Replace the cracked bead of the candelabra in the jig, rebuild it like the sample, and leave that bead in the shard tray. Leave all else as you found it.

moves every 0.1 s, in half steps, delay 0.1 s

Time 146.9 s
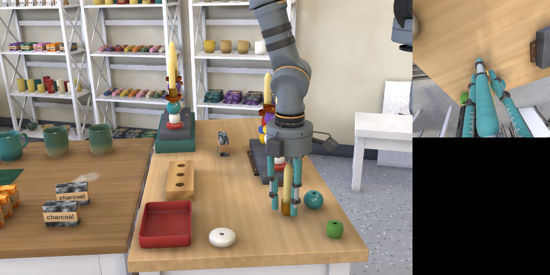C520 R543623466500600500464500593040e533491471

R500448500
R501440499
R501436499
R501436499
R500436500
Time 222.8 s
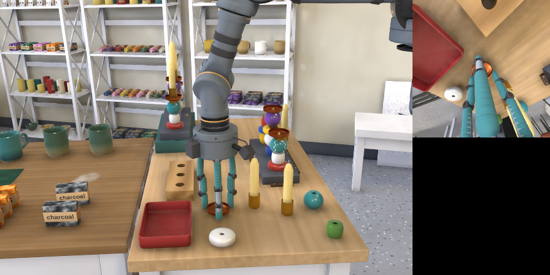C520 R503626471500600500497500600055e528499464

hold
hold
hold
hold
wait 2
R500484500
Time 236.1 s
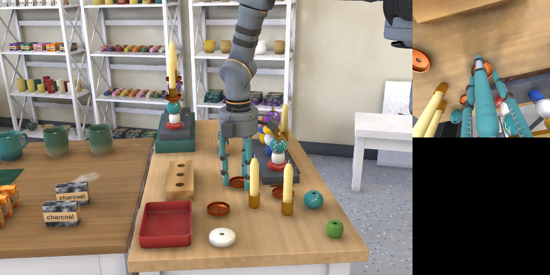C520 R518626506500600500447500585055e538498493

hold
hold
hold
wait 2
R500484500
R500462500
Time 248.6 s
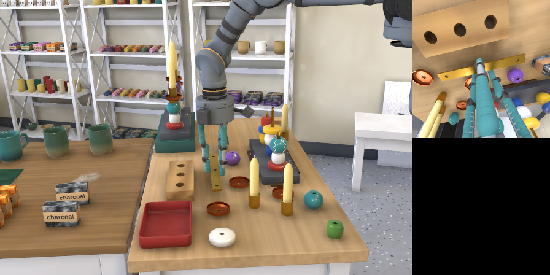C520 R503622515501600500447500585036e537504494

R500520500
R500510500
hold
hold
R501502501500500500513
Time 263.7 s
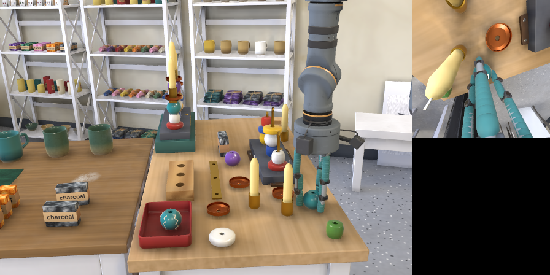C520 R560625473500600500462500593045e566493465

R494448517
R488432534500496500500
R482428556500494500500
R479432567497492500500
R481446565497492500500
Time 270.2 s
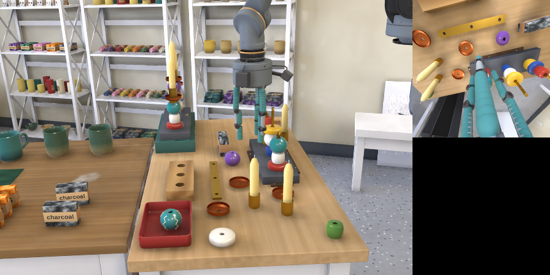C520 R525599516501600500447500585053e551474499

R418542495
R431540497
R448538497
R466538499
R484532501
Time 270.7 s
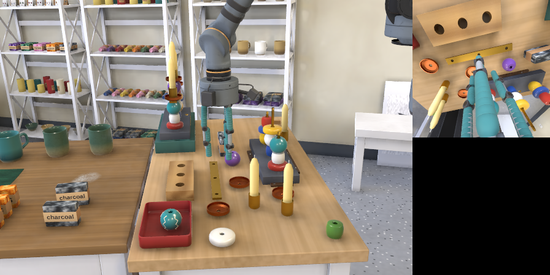C520 R505610515501600500447501585053e540492496

R496524501
R499514501
hold
hold
hold
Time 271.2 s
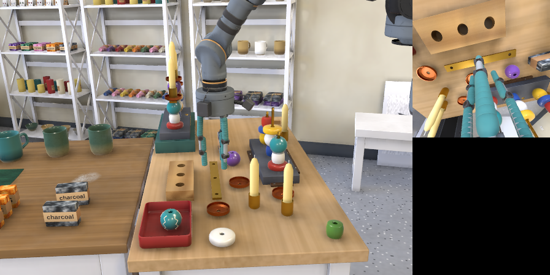C520 R503615515500600500447500585053e538498496

R501520501500502500500
R501540501
R501548501
R500542500
R500530500
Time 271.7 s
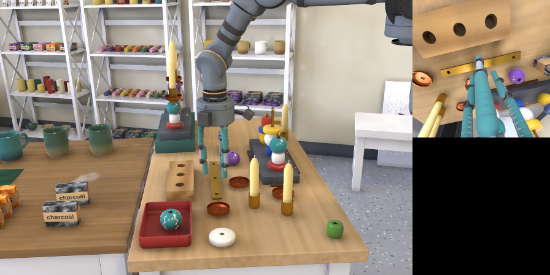C520 R503623515500600500448500585053e538503496

R500520500
R500510500
hold
hold
R500500500500500500482
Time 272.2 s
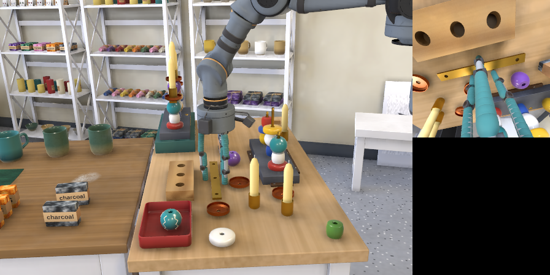C520 R504627515500600500448500585053e537508497

hold
hold
hold
hold
hold
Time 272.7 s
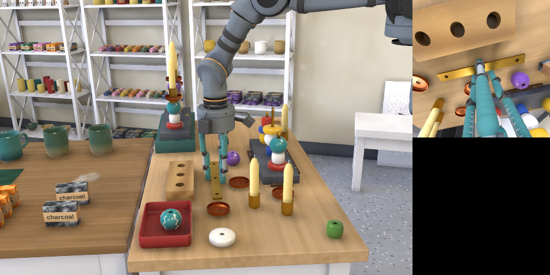C520 R503627515500600500448500585037e537508497

hold
R500500500500500500497
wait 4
R500486500
R501470501
R504440513
R512416524
R524408543
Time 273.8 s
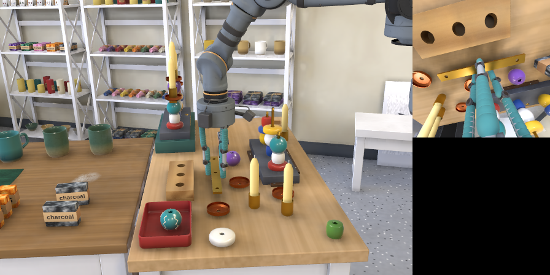C520 R504621516500600500447500585036e538502497

R538414555
R549420563
R558426561
R568432554
R572434550
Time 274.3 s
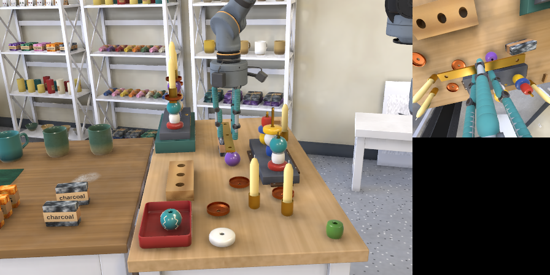C520 R513600529500600500448499585036e549483505

R581436544
R585440537
R583446526
R575456515
R564472506
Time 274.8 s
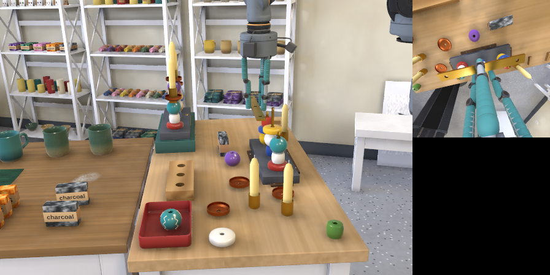C520 R533583540499600501447499585036e566467510

R550488500
R527506499499500499500
R508518500
R500518500
R500512500
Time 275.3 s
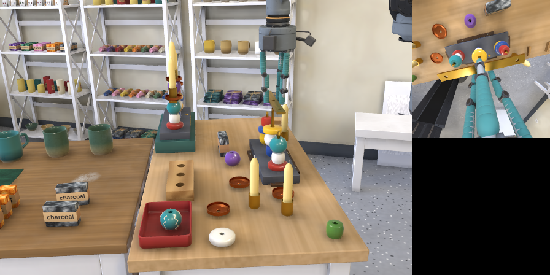C520 R546580542500600500447500585036e573463511

R500504500
hold
hold
R500502500
R500506500
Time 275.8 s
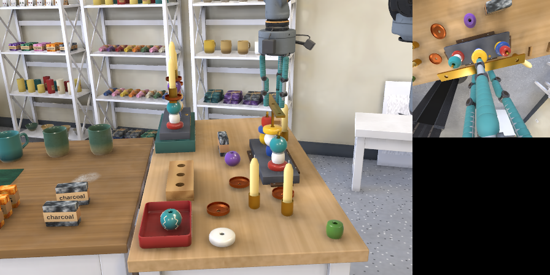C520 R546582542500600500447500585036e572464512

R500512500
R500514500
R500510500
hold
hold
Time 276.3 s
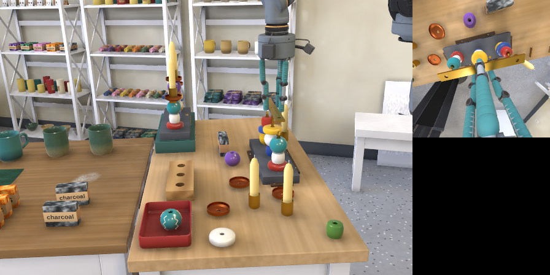C520 R546585542500600500447500585036e571465513

hold
R500514500
R500528500
R500532500
R499526501
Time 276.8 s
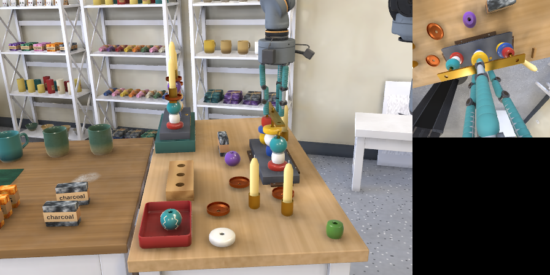C520 R546588542500600500447500585036e570467514

R500520500
R500514500
R500512500
R500510500
R500506500
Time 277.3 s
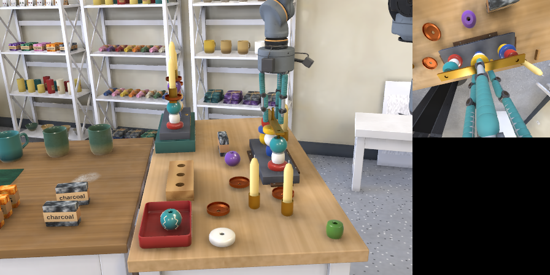C520 R546595542500600500447500585036e568471516

hold
hold
R501506499
R501512499
R500514500
R499508501
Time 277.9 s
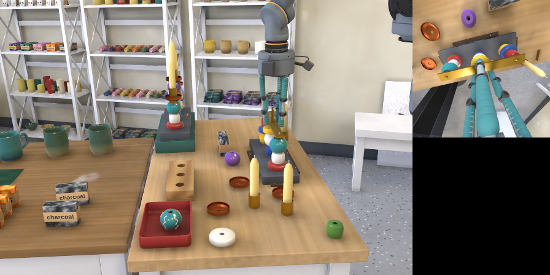C520 R546596542500600500447500585036e568473517

R500504500
hold
hold
R500502500500498500513
hold
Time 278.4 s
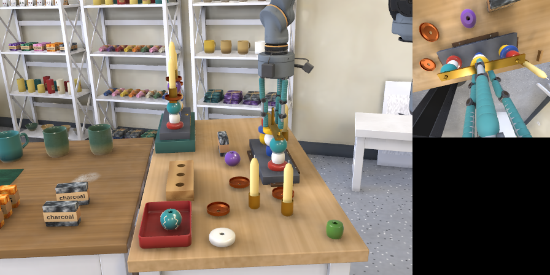C520 R546598542500600500447500585036e567474518

R500502500500500500500
hold
hold
R500500500
hold
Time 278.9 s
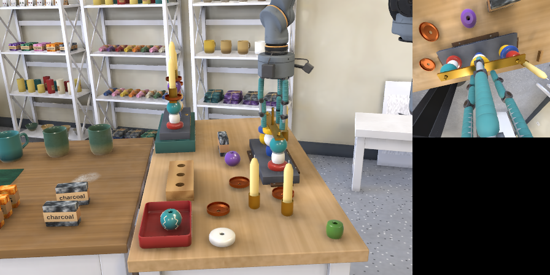C520 R546598542500600500447500585049e567474518

hold
R500488500
R497476500500500500513
R487468498500502500500
R475470497
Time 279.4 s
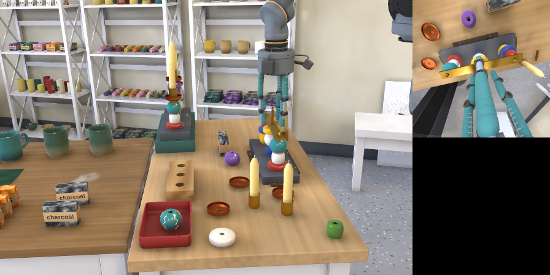C520 R546595542500600500447500585051e568472517

R446486496500504500500
R422504494500506500500
R407522492500506500500
R404534492500506500500
R417542494500506500500
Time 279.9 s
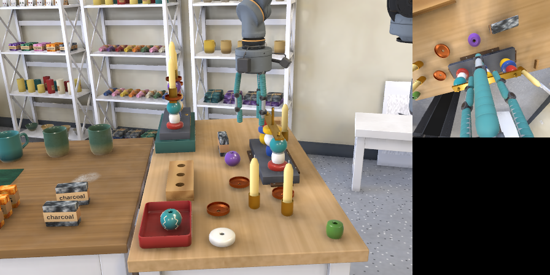C520 R528595540500600500451500587062e560477513

R434548494501506501500
R458550499
R477548499501502501500
R491538503
R497528500
